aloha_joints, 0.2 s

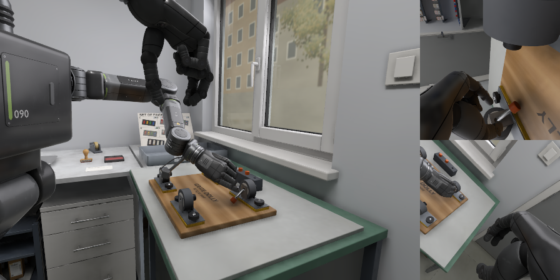R joints -23 133 42 121 112 -43 24, 416 -158 347, 0 0 -100, 82 58 0, 37, tips 15 21 124, 24 72 125, 6 73 125, -10 40 66, -22 39 59. L joints 93 43 -123 112 -1 -47 41, 543 156 86, 71 33 -62, -42 91 0, 18, tips 15 -24 125, 15 -70 125, 6 -44 75, -10 -40 66, -22 -39 60. Torso joints 275. Base. Camera 467 -503 335, 1 99 -15, 100 0 2
[1.617, 0.742, -2.154, 1.956, -0.014, -0.814, 0.717, 0.19, 0.015, -0.024, 0.125, 0.015, -0.070, 0.125, 0.006, -0.044, 0.075, -0.010, -0.040, 0.066, -0.022, -0.039, 0.060, -0.400, 2.317, 0.734, 2.109, 1.955, -0.746, 0.419, 0.38, 0.015, 0.021, 0.124, 0.024, 0.072, 0.125, 0.006, 0.073, 0.125, -0.010, 0.040, 0.066, -0.022, 0.039, 0.059, 0.275, 0.000, 0.000, 0.000]

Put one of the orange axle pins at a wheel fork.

[1.532, 0.728, -2.134, 1.906, -0.096, -0.813, 0.748, 0.19, 0.015, -0.024, 0.124, 0.015, -0.070, 0.125, 0.006, -0.044, 0.075, -0.010, -0.040, 0.066, -0.021, -0.039, 0.060, -0.399, 2.317, 0.734, 2.110, 1.955, -0.746, 0.418, 0.38, 0.014, 0.021, 0.124, 0.024, 0.072, 0.126, 0.006, 0.072, 0.125, -0.010, 0.040, 0.066, -0.021, 0.039, 0.059, 0.275, 0.000, 0.000, 0.000]
